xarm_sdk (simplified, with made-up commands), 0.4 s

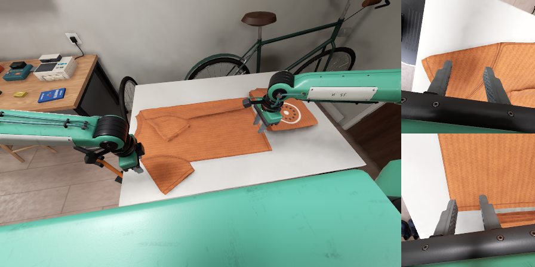R 455 -314 146, -1 0 -100, 100 9 0, 34. L 370 190 122, -1 1 -100, 98 18 -1, 49. Base. Head -9 56. Camera 125 -11 647, 55 -8 -83, -15 -99 0
right.set_servo_cartesian([455.1, -314.4, 146.0, -179.7, -0.2, 94.9])
right.set_gripper_position(264)
left.set_servo_cartesian([370.0, 189.9, 122.3, -179.4, -0.5, 100.2])
left.set_gripper_position(378)
base.move(0.0, 0.0, 0.0)
head.move(-8.6, 56.0)

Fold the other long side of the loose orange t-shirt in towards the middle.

right.set_servo_cartesian([431.5, -361.5, 113.0, -179.7, -0.5, 91.6])
left.set_servo_cartesian([335.3, 146.2, 107.3, -179.8, -0.6, 93.0])
left.set_gripper_position(246)
base.move(0.0, -0.1, 0.0)
